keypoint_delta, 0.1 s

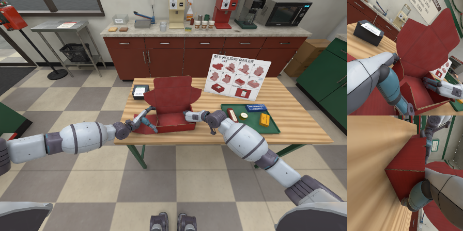R 123 688 555, 1 61 79, -100 2 0, 3, tips 19 44 152, 31 67 152, 7 69 154. L -101 663 491, 94 33 5, 6 -1 -100, 119, tips 21 44 131, 30 -153 136, 6 -152 138. Base. Head 0 52. Camera 716, 0 79 62, 100 0 0

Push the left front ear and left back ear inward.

R499508499496500501505500501t506534485i498484492m500487494 L492499495502501506496501505t500500500i500496496m500494496 B500500500
